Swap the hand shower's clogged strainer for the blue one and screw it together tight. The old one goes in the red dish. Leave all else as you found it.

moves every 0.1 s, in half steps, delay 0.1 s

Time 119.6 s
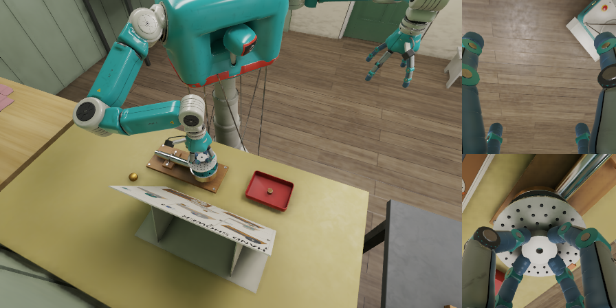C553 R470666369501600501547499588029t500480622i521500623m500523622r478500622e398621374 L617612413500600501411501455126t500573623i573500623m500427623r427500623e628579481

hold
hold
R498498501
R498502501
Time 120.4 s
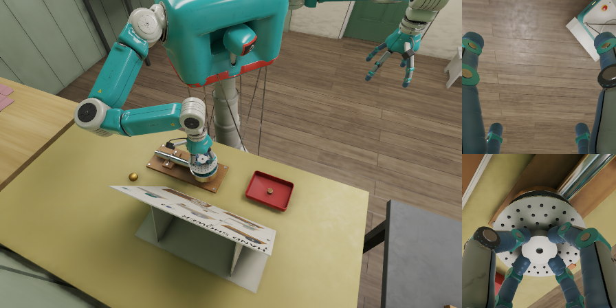C553 R470668370501600500547499588029t500480622i521500623m500523622r478500622e397622375 L617612413500600501411501455126t500573623i573500623m500427623r427500623e628579481

R498508501
R498508501
R498508501
R500508500500498500500
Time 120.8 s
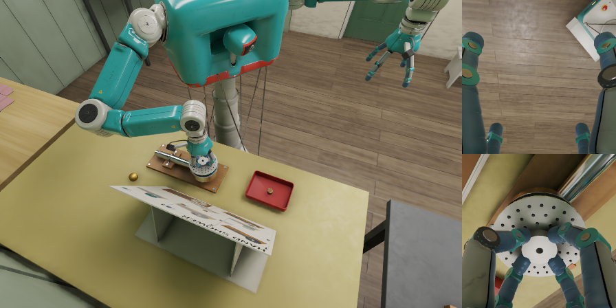C553 R470671370501600500547499588029t500480622i521500623m500523622r478500622e397623375 L617612413500600501411501455126t500573623i573500623m500427623r427500623e628579481

R500510500
R499510503
R498508501
R498508501
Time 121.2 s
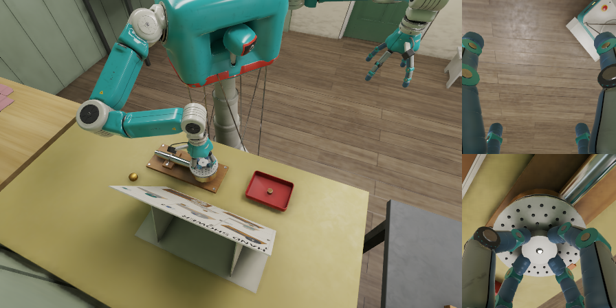C553 R470673370501600501546499589029t500480622i521500623m500523622r478500622e397624376 L617612413500600501411501455126t500573623i573500623m500427623r427500623e628579481

R498510501
R498508501
hold
R500500500
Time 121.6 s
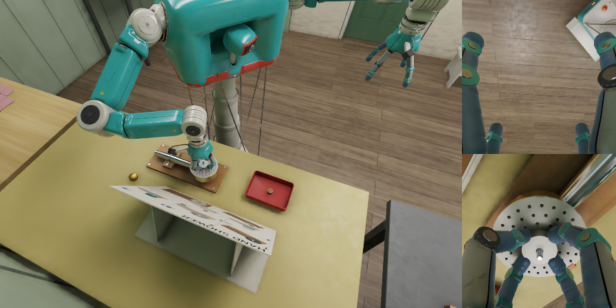C553 R470675370501600501546499589029t500480622i521500623m500523622r478500622e397625376 L617612413500600501411501455126t500573623i573500623m500427623r427500623e628579481

hold
hold
R500502500t500508496i486500494m500487494r513500494
Rt500502499i496500499m500496499r504500499
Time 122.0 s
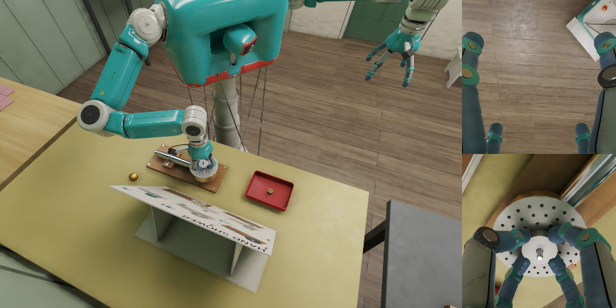C553 R470675370501600500546499589030t500480622i521500623m500523622r478500622e397625376 L617612413500600501411501455126t500573623i573500623m500427623r427500623e628579481

Rt500499500i501500500m500501500r499500500
R500498500t500498500i502500500m500502500r498500500
R498484501t500497500i503500500m500503500r497500500
R498464501t500500499i500500499m500499500r500500499
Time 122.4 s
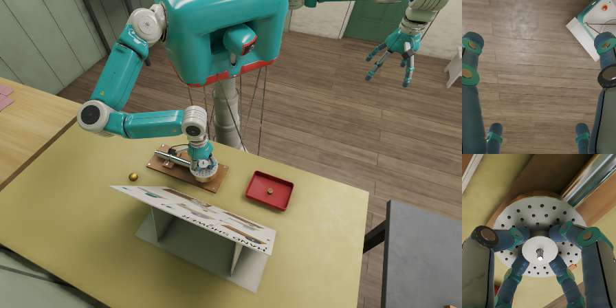C553 R470674370501600501546499589035t500477622i524500623m500525623r475500623e397625376 L617612413500600501411501454126t500573623i573500623m500427623r427500623e628579481

R489444502500494500500t500498500i502500500m500501500r499500500
R473436503500486500500i502500500
R447450498500478500500t500497501r498500501
R422472497500472500500
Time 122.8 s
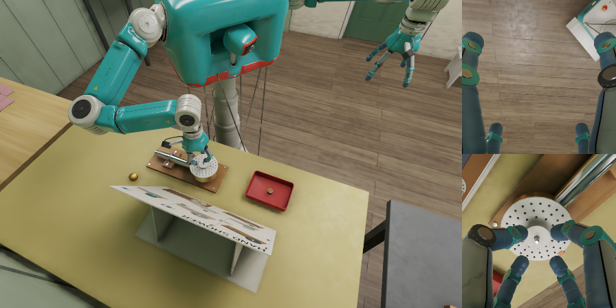C553 R464663369501600500537499593037t500475622i525500623m500526623r475500623e391617375 L617612413500600501411501454126t500573623i573500623m500427623r427500623e628579481

R405488499500470500500i501500500
R395496498501470502500
R395498498501472502500t500499500
R394496496500472500500
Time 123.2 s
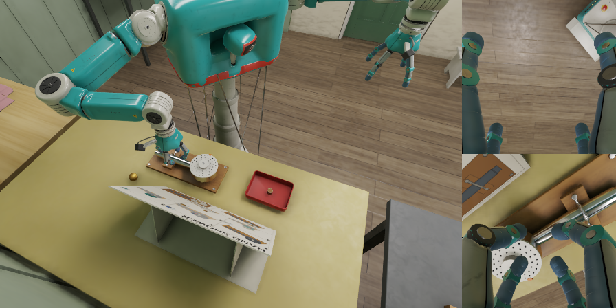C553 R442662368500600501516499599039t500474623i526500623m500526623r474500623e371603386 L617612413500600501411501455126t500573623i573500623m500427623r427500623e628579481

R394496496500470500500
R394496496500470500500
R396498497500470500500
R402502495500470500500
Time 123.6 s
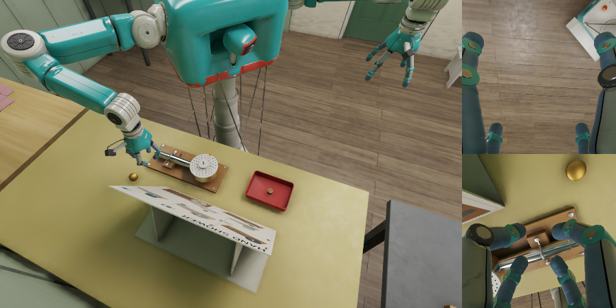C553 R418662367501600501493499600040t500473623i526500623m500526623r474500623e361578400 L617612413500600501411501455126t500573623i573500623m500427623r427500623e628579481

R414516495498470501500
R431534496498470501500
R456556497500470500500
R476570499500472500500
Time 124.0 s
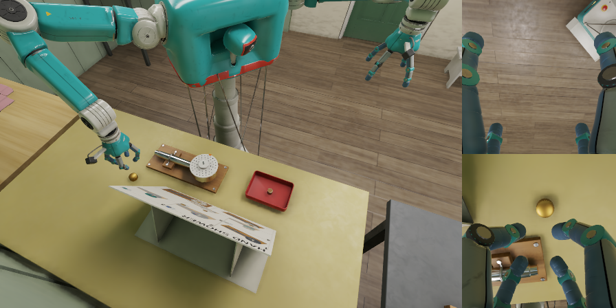C553 R403670367501600500471500596040t500473623i526500623m500526623r474500623e361570403 L617612413500600501411501455126t500573623i573500623m500427623r427500623e628579481

R491562501500478500500
R497546502500484500500
R499522503
R501504502
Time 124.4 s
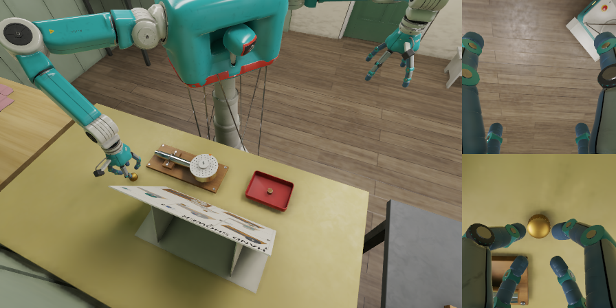C553 R402680367501600501459500591040t500473623i526500623m500526623r474500623e359580403 L617612413500600501411501455126t500573623i573500623m500427623r427500623e628579481

R500498500
hold
R500500500
R500510500498498501500
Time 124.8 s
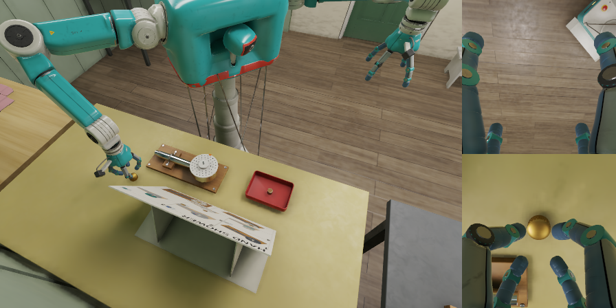C553 R402681366501600501459500591040t500473623i526500623m500526623r474500623e358581403 L617612413500600501411501454126t500573623i573500623m500427623r427500623e628579481

R499524498
R499534498
R498538501t500504500i497500500m500497500r504500500
R498530501i496500500m500496500r505500500
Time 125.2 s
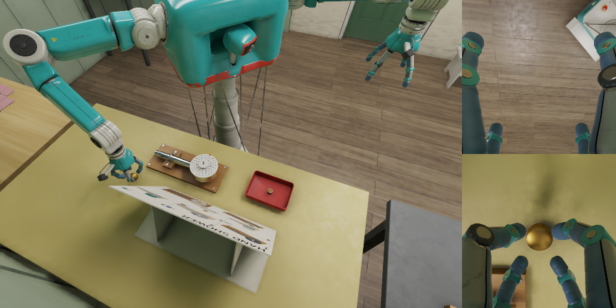C553 R402688366500600500458500591038t500474623i526500623m500526623r474500623e358589402 L617612413500600501411501454126t500573623i573500623m500427623r427500623e628579481

R498516501t500504500i496500500r505500500
R499506503t500504500i496500500m500496500r505500500
Rt500504500i496500500m500496500r505500500
R500498500t500504500i496500500r505500500
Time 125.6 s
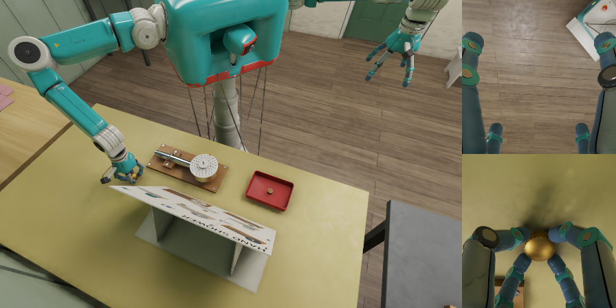C553 R402691366500600500458500591029t500479623i521500623m500522623r480500623e358591402 L617612413500600501411501454126t500573623i573500623m500427623r427500623e628579481

R500496500i501500500m500501500r500500499
R500490500t500504498i493500497m500493497r508500496
R498480501t500509495i485500493m500485493r516500492
R498472501t500512493i479500489m500480490r520500489
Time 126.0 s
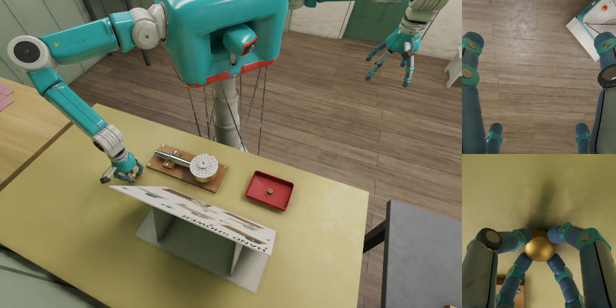C553 R402689366500600500459500591025t500482622i520500623m500521622r482500623e358589402 L617612413500600501411501454126t500573623i573500623m500427623r427500623e628579481

R501470502i480500490m500481491r519500490
R501482502t500511495r518500491
hold
hold
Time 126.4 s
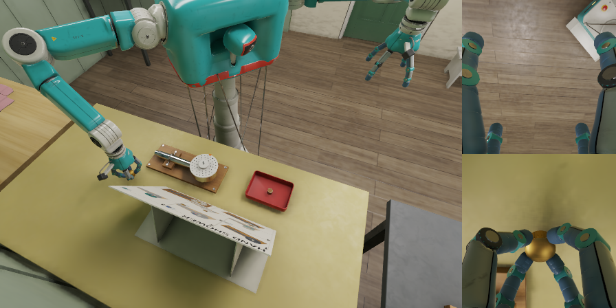C553 R402685366500600500458500591024t500482622i520500622m500520622r482500622e358586402 L617612413500600501411501454126t500573623i573500623m500427623r427500623e628579481

R499480503500494500500
R501460502500488500500
R501436502499480503500
R506420501500474500500
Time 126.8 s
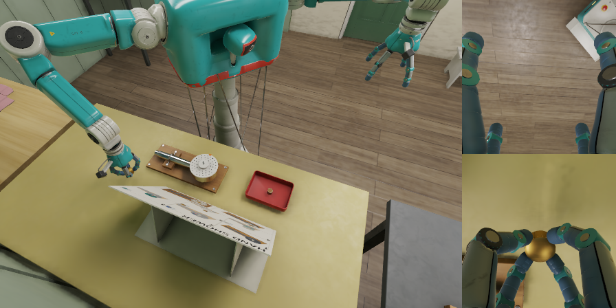C553 R402677366499600500451500587024t500482622i520500622m500520622r482500622e359577403 L617612413500600501411501454126t500573623i573500623m500427623r427500623e628579481

R517420501500472500500
R534432505500474500500t500509496i484501492m500485493r515501493
R555452505500474500500t500507497i487501494m501488495r512501495
R573474506502474499500i487501494r512501495
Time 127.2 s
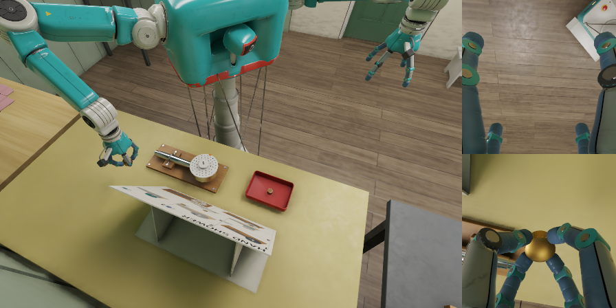C553 R410663367500600499434500575025t500482622i520500622m500520622r482500622e361568403 L617612413500600501411501454126t500573623i573500623m500427623r427500623e628579481

R587488507502474499500i487501494m501488495r513501495
R596496506500472500500i487501494r513501494
R600498505498472501500
R601498507501474502500
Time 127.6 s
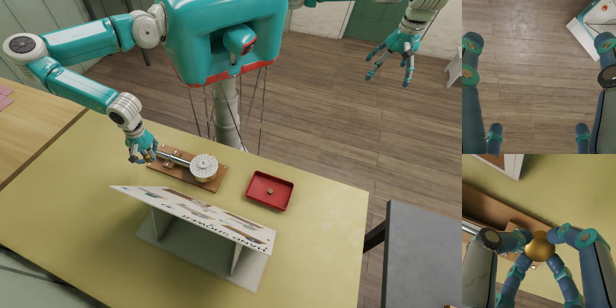C553 R430662368500600499419500559025t500482622i520500622m500520622r482500623e364593393 L617612413500600501411501454126t500573623i573500623m500427623r427500623e628579481

R601498507500474500500
R600500505500474500500
R601500507500472500500
R599500506500472500500
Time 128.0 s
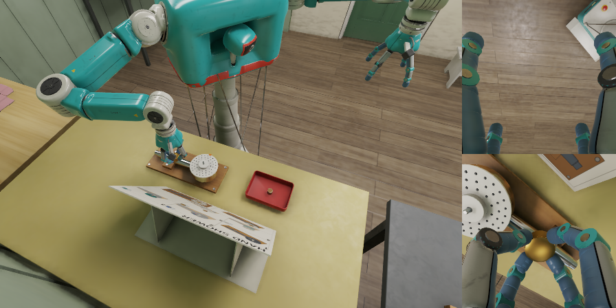C553 R453662369500600500409500541025t500482622i520500622m500520622r482500623e381611379 L617612413500600501411501454126t500573623i573500623m500427623r427500623e628579481

R592506508500474500500e586524453
R577516506500478500500e574510463
R547524503499486498500t500508496i486501494m501486494r514501494
R521528503499494498500i487501494m501487494r513501494
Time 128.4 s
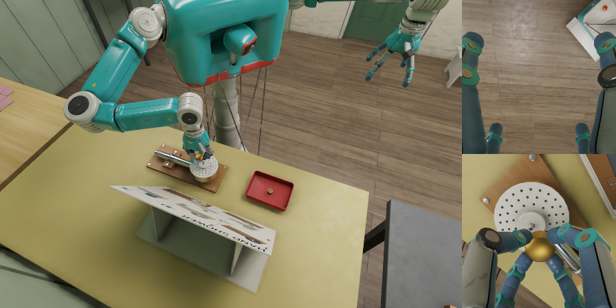C553 R470666370499600500403500525025t500482622i520500622m500520622r482500623e397615372 L617613413500600501411501454126t500573623i573500623m500427623r427500623e628579481

R507518503i487501494m501488494r513501494
Ri487501494m501488495r513501494
Ri487501494m501488495r513501494
Ri487501494m501488495r513501494
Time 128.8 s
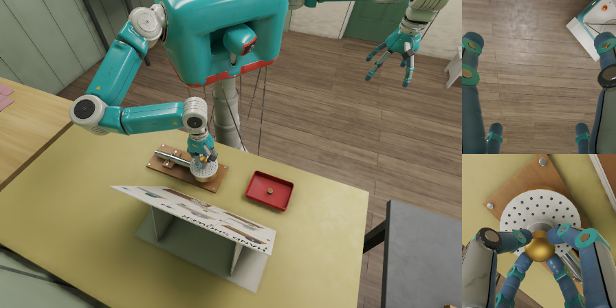C553 R471668370500600499403500525025t500482622i520500622m500520622r482500623e398617372 L617612413500600501411501454126t500573623i573500623m500427623r427500623e628579481

hold
R498502501
R498506501
R498508501
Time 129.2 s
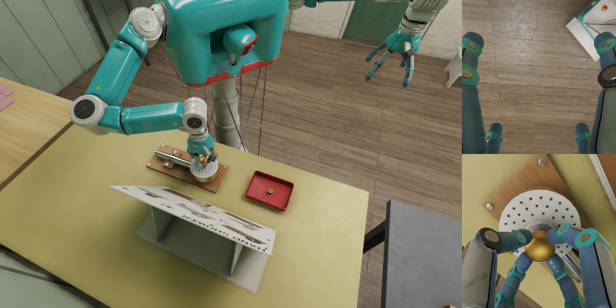C553 R471669370500600499403500525025t500482622i520500622m500520622r482500623e398617372 L617612413500600501411501454126t500573623i573500623m500427623r427500623e628579481

R498510501
R498508501
hold
Rt500509496i485501493m501485493r515501493
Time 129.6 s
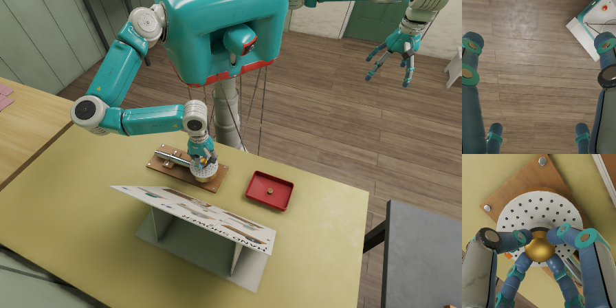C553 R470671370500600499403500525025t500482622i520500622m500520622r482500623e398618372 L617612413500600501411501454126t500573623i573500623m500427623r427500623e628579481

Rt500510495i483501492m501484492r517501492
Rt500509496i485501493m501486493r515501493
R498498501500506500500t500511495i482501491m501483492r518501491
R500500500500522500500t500507497i487501494m501488495r513501494
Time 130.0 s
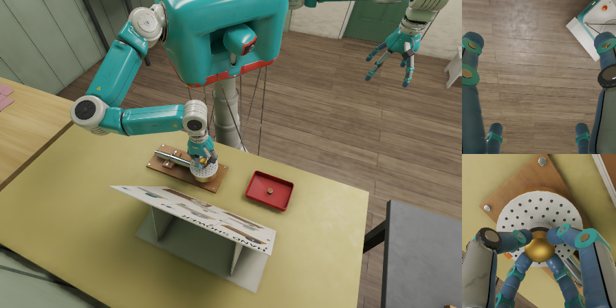C553 R470671370500600499404500527025t500482622i519500622m500520622r482500623e398618373 L617612413500600501411501454126t500573623i573500623m500427623r427500623e628579481

R500500500500542500500i487501495m501488495r513501494
R498498501500564500500t500508496i486501494m501487494r514501493
R498500501499582498500t500510496i484501493m501485493r516501492
R498500501499600498500t500511495i482501491m501483492r518501491e502532515
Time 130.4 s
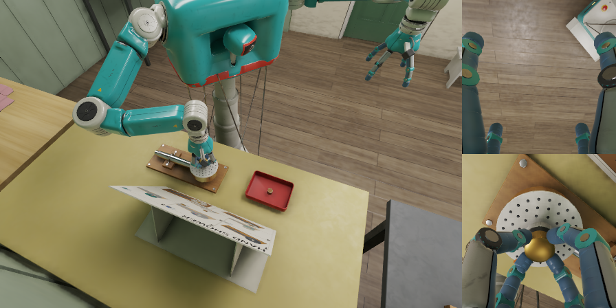C553 R470671370500600499425500566025t500481622i520500622m500520622r482500623e398621374 L617612413500600501411501454126t500573623i573500623m500427623r427500623e628579481

R498500501499612498500t500512495i482501491m501482492r519501491
R499500503499614498500i482501491m501483492r519501491e504520510
R499498503499616498500i482501491m501483492r519501491e502508503
R499498503499614498500t500512494i482501491m501483492r518501491e501496497
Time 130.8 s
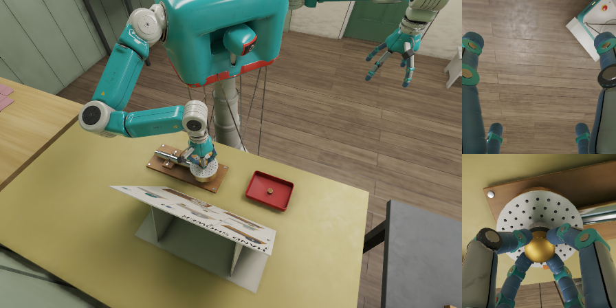C553 R470671370500600499501501600024t500482623i519500622m500519622r482500623e398626376 L617612413500600501411501454126t500573623i573500623m500427623r427500623e628579481

R499500503499616498500i482501491m501483492r518501491
R499498503499616498500i482501491m501483492r518501491e501502502
R499498503499616498500t500510495i483501492m501485493r516501492
R499500503499614498500t500512494i482501491m501483492r519501490e502500499
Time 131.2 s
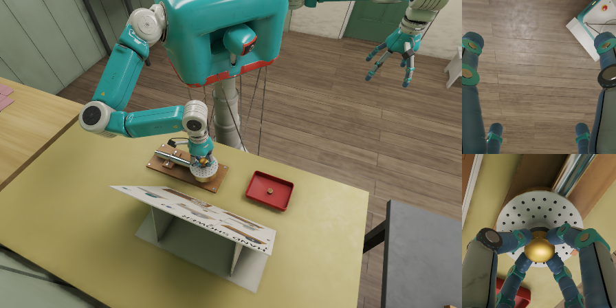C553 R470671370500600499578501562024t500482623i519500622m500519622r482500623e399626376 L617612413500600501411501454126t500573623i573500623m500427623r427500623e628579481

R499498503501614497500t500510495i484501493m501485493r517501492e499498498
R499498503501616497500t500512494i482501491m501483492r519501490e499496498
R501498502499616498500i482501491m501483492r519501490e501504502
R501498502499614498500i482501491m501483492r519501490e502500499
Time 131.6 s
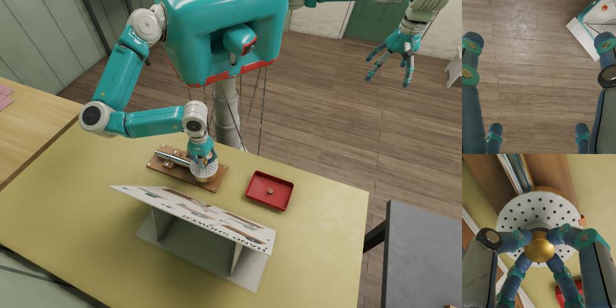C553 R470671370500600499598500480024t500482622i519500622m500519622r482500623e399626376 L617612413500600501411501454126t500573623i573500623m500427623r427500623e628579481

R501498502499614498500t500510495i484501493m501485493r517501492e501504502
R501498502499616498500t500512494i482501492m501483492r519501490e501502502
R501498502499616498500i482501492m501483492r519501490e500498500
R501498502499614498500i482501491m501483492r519501490e500500500
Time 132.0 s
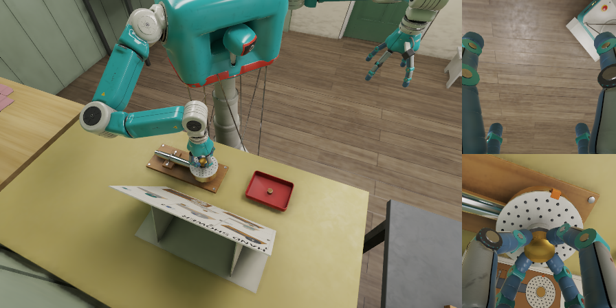C553 R470671370499600500547500411024t500482622i519500622m500519622r482500623e399626376 L617612413500600501411501454126t500573623i573500623m500427623r427500623e628579481

R501500502499614498500i482501491m501483492r519501490e500502500
R501500502497616499500e500502500
R501498502497616499500e501496497
R500498500499616498500e501502502
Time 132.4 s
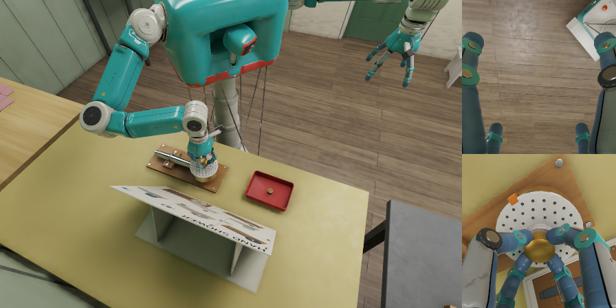C553 R470671370499600500462499407024t500482622i519500622m500520622r482500623e399626376 L617612413500600501411501454126t500573623i573500623m500427623r427500623e628579481

R500498500498616497500
R500500500497616499500i483501491m501483491r519501490
R500500500499594498500t500506497i490501496m501490496r511501495
R500498500499550498500t500501500i499500500m500499500r501500500
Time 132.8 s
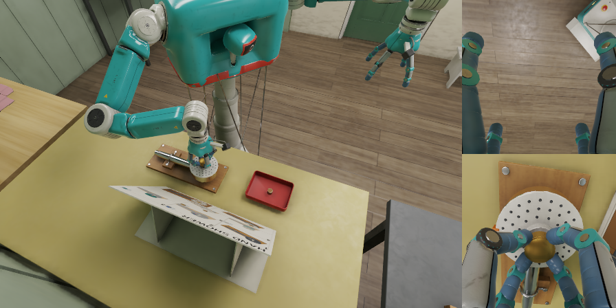C553 R470671370500600500407500464024t500482622i519500622m500520622r482500623e400631379 L617612413500600501411501454126t500573623i573500623m500427623r427500623e628579481

R500498500500516500500t500499500i501500500m500501500r499500500
R500500500t500498500i502500500m500502500r498500500
Rt500496500i503500500m500503500r497500500
Rt500494500i505500500m500505500r493500500
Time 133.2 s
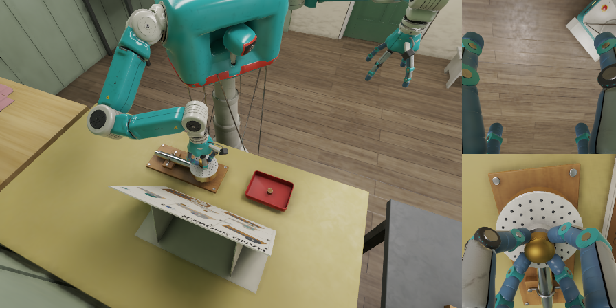C553 R470672370500600500404500471030t500479623i522500623m500522623r479500623e400632379 L617612413500600501411501454126t500573623i573500623m500427623r427500623e628579481

Rm500505500
Rt500496500i504500500
R499496503498474501500
R499496503500426500500
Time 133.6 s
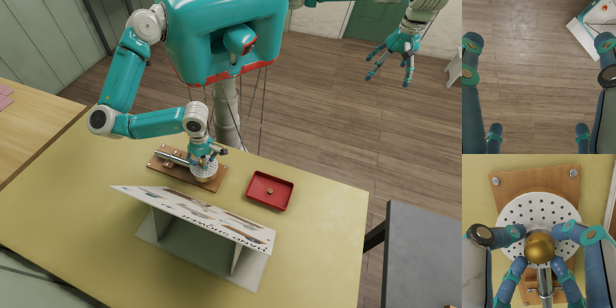C553 R470672370499600499407499464040t500473623i526500623m500527623r473500623e400631379 L617612413500600501411501454126t500573623i573500623m500427623r427500623e628579481

R498496501501394502500
R497498499501386502500e492460479
R498498501501386502500
R498496501501386502500
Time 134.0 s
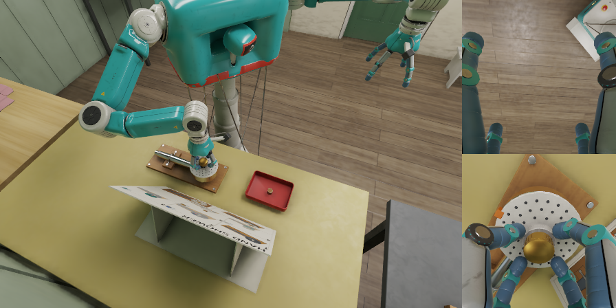C553 R470672370499600499465499406041t500473623i527500623m500527623r473500623e398624375 L617612413500600501411501454126t500573623i573500623m500427623r427500623e628579481

R501496502501386502500
R500496500501386502500
R498496501501384502500
R498496501501384502500
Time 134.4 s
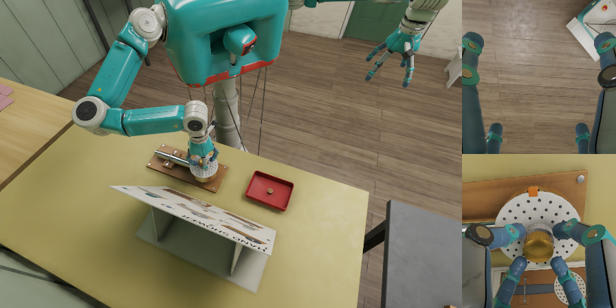C553 R470671370499600499549499413041t500473623i527500623m500527623r473500623e398618372 L617612413500600501411501454126t500573623i573500623m500427623r427500623e628579481

R498498501501384502500
R499498503501386502500
R499496503501386502500
R500496500501386502500
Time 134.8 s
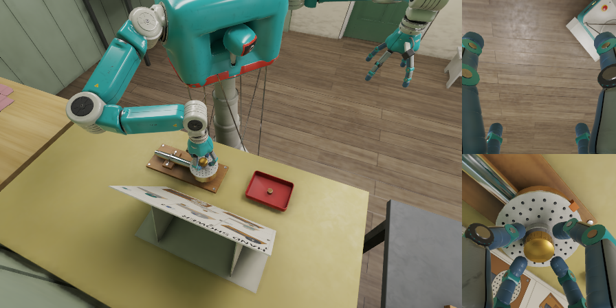C553 R470671370500600499598500482041t500473623i527500623m500527623r473500623e398612370 L617612413500600501411501454126t500573623i573500623m500427623r427500623e628579481

R500496500501384502500
R498496501501384502500
R498496501501386502500
R499498503501386502500
